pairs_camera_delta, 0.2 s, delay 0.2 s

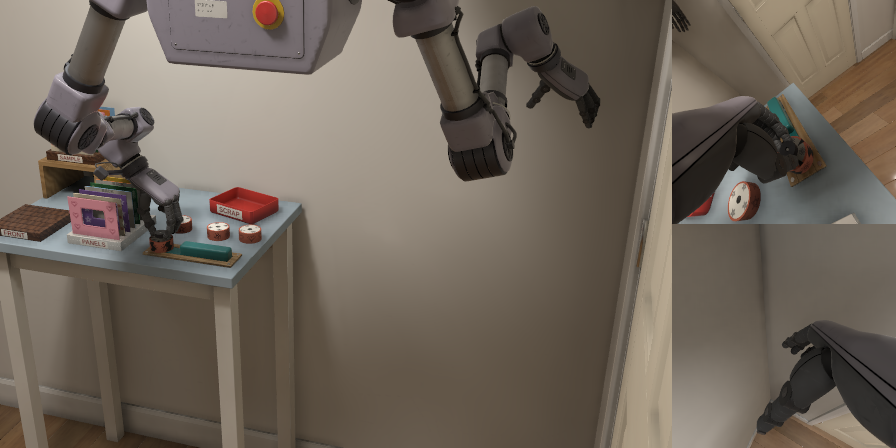R 460 -239 1735, -2 61 79, 98 17 -11, 96, tips 15 -12 123, 26 105 124, 5 106 125, -16 106 122, -40 102 103. L -388 16 1871, -1 92 40, -95 -13 29, 16, tips 18 -31 124, 22 -64 125, 5 -60 124, -12 -42 56, -28 -39 51. Base. Camera 816, 1 -92 -40

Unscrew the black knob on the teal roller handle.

R: position x=+0 y=+0 z=+0 | L: position x=+0 y=+1 z=-1 rotation rx=+0.3 ry=-1.6 rz=-0.6 grip=-15 thumb thumb_x=+4 thumb_y=-39 thumb_z=-20 index index_x=-2 index_y=+23 index_z=-9 middle middle_x=+0 middle_y=+16 middle_z=-8 ring ring_x=+0 ring_y=-1 ring_z=+0 little little_x=+0 little_y=-1 little_z=-1 | base forward=+0 left=+0 turn_left=+0.0
